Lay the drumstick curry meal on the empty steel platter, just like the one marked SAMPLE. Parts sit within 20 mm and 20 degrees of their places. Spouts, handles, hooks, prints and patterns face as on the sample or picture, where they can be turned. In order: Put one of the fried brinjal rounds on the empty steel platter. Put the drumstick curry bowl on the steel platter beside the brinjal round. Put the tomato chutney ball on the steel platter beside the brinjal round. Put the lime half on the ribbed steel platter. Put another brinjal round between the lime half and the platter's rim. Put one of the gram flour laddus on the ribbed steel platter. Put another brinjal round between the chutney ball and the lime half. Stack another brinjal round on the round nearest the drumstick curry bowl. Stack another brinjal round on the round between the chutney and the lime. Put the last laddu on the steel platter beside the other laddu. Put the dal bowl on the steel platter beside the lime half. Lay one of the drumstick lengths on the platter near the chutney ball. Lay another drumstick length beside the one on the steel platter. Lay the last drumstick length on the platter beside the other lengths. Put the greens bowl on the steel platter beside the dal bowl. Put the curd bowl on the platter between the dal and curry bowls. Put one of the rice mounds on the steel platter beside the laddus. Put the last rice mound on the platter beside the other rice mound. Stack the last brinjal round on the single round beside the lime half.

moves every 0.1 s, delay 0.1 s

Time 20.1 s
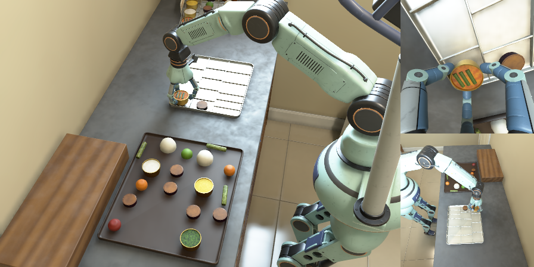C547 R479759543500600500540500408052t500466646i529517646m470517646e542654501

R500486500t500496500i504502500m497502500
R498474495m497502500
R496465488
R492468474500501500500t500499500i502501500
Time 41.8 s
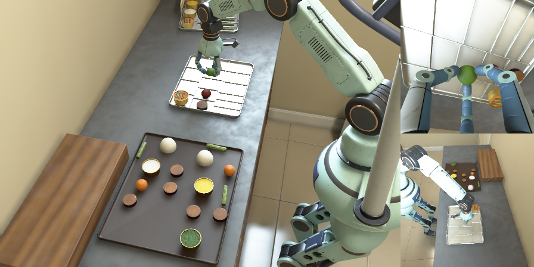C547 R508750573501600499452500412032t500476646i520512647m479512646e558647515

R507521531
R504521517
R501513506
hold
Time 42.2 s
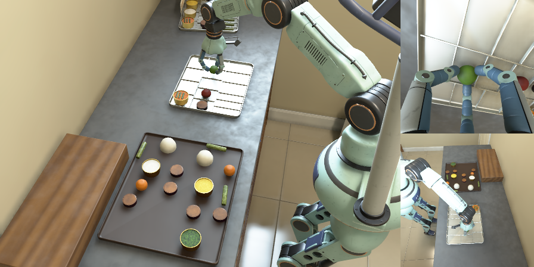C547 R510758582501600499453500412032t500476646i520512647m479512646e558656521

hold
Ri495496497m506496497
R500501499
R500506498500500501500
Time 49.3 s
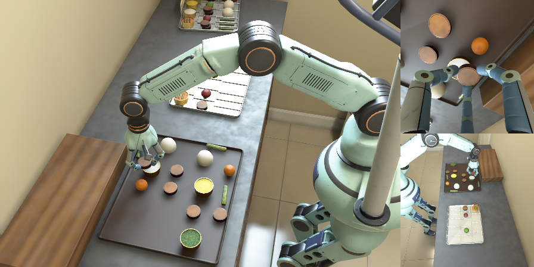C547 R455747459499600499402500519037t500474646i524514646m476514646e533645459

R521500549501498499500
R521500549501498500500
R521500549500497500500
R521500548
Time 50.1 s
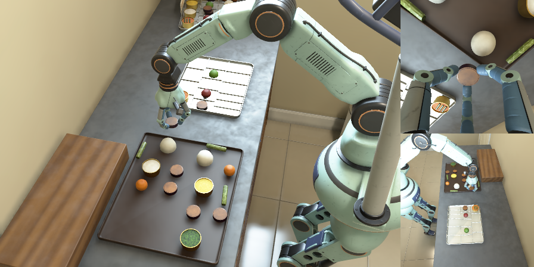C547 R474747502500600499401500512037t500474646i524514646m477514646e543636480

R521500548501498499500
R521500548500498500500
R521500549500498500500
R521500549501498500500
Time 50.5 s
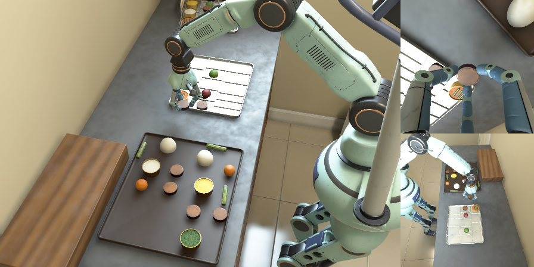C547 R484747526500600499400500509037t500474646i524514646m477514646e548637493

R521500549501498500500
R521500549500497500500
R521500549
R521500549500498500500
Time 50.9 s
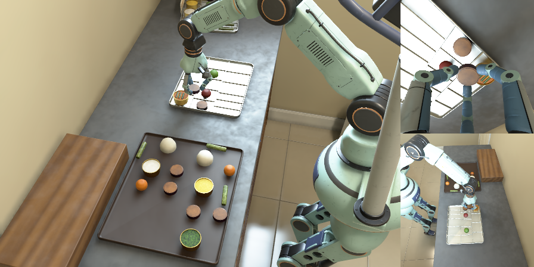C547 R493747548500600499400500505037t500474646i524514646m477514646e552640503

R521500548501497500500
R521500548
R521500549501498499500
R521501549500498500500
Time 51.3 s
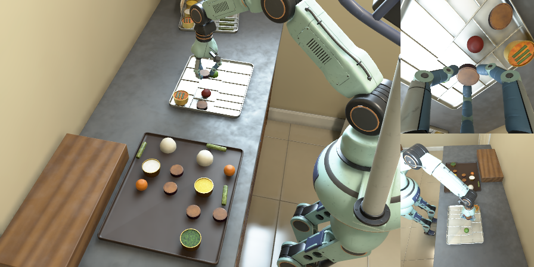C547 R503747569500600499400500502037t500474646i524514646m477514646e556647514

R521503549500498500500
R521507548501498500500
R519512544501498500500
R514517532
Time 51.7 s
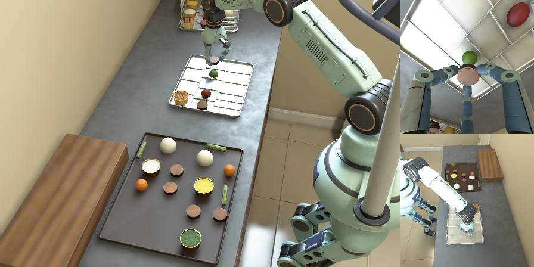C547 R511749588500600499400500499037t500474646i524514646m477514646e559656522

R508518519500499500500
R503512509
hold
hold
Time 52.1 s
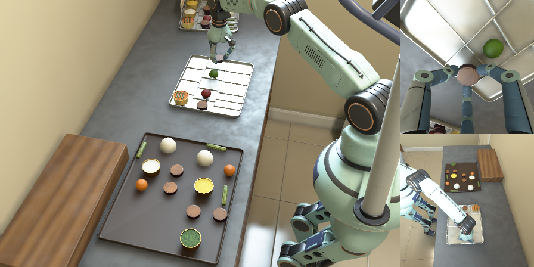C547 R515755598500600499400500497037t500474646i524514646m477514646e561667529

R500499499501500500500
hold
hold
R499507500
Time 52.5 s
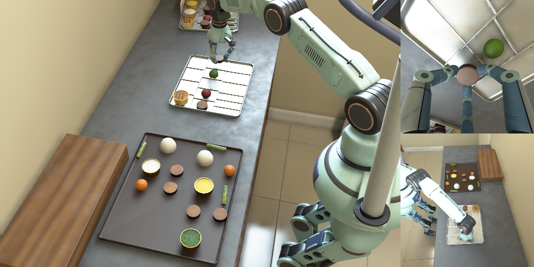C547 R515755597500600500400500497037t500474646i524514646m477514646e561666528

R500513501
R500514501500501500500
R500510500
R500506499
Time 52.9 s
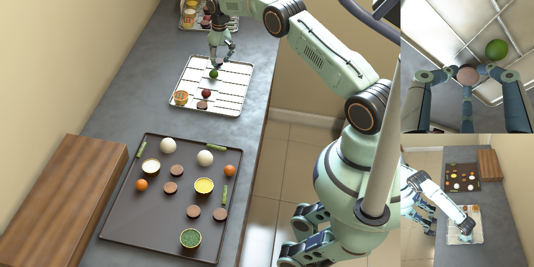C547 R515760598500600500400500498037t500474646i524514646m477514646e561670529

R500503500
hold
hold
hold
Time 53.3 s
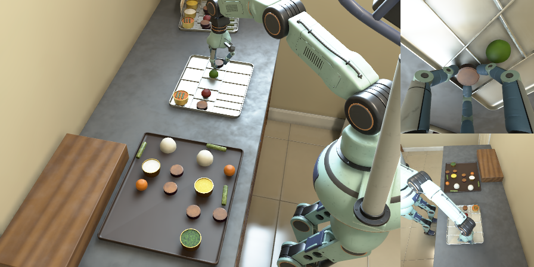C547 R515761598500600500400500498037t500474646i524514646m477514646e561670529

Rt500503499i497498499m503498499
R500498500t500499500i499500500m501500500
R500492500t500498500i502501500m498501500
R500486498t500496500i504502500m496502500
R501477491t500492500i506504500m494504500
R500471481500499500500i505503500m495503500
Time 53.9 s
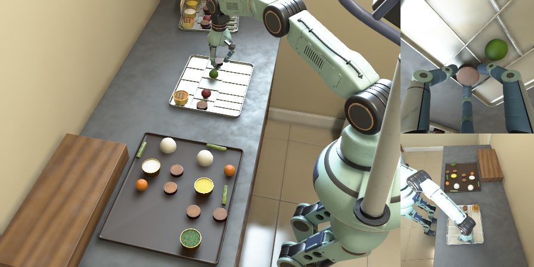C547 R515757597500600500400500498044t500471647i526515646m474515646e561664528

R501476466500496500500t500496500i502501500m497501500
R502487453499494500500m499500500
R501493446499493500500
R501497444500493500500
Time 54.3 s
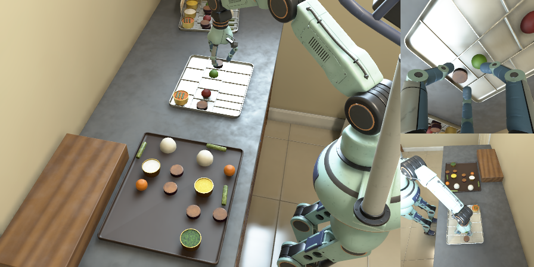C547 R516749584500600500400500493053t500465647i530517646m470517646e562649520

R502500445500492500500
R502500445499492499500
R502500446499492499500
R501500446499492500500
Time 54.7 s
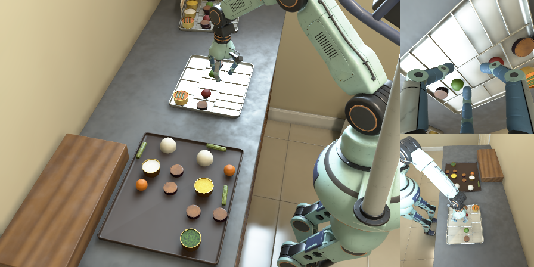C547 R516748559500600501402500481053t500465647i530517646m470517646e562633507

R501500446499492500500
R502500446499493499500
R502500445499493499500
R502500446499492500500
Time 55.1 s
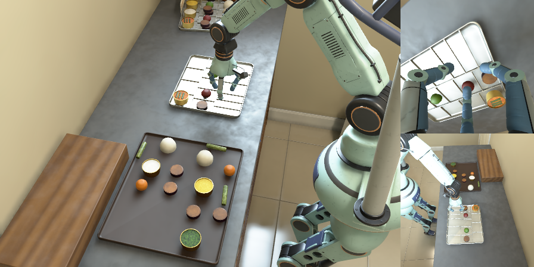C547 R517748532500600500405500469053t500465647i530517646m470517646e563622492

R502500446499492500500
R501500446499492500500
R501500446499492500500
R501500447500492500500
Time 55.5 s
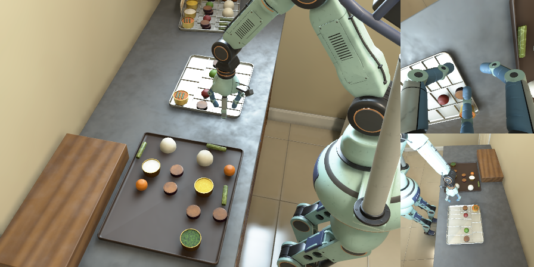C547 R517748511500600500409500459053t500465647i530517646m470517646e564618483

R502500447500493500500
R502500446499493500500
R501500446499492500500
R501501446499492500500
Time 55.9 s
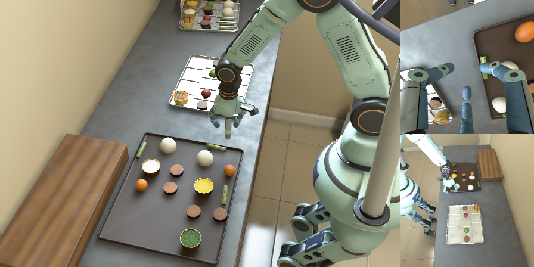C547 R518748485500600501415500447053t500465647i530517646m470517646e566613470

R501502447499493500500
R501504450499493500500
R501508461499495500500
R500511473
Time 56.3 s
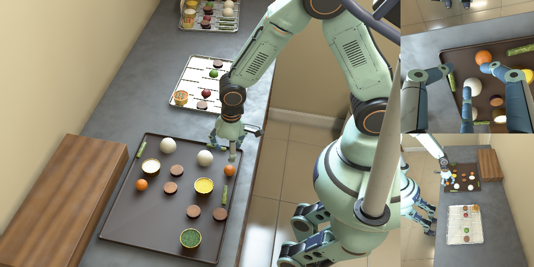C547 R519749464500600500421500439053t500465647i530517646m470517646e565613463

R500507487499499500500
R500502496
R500500500
hold
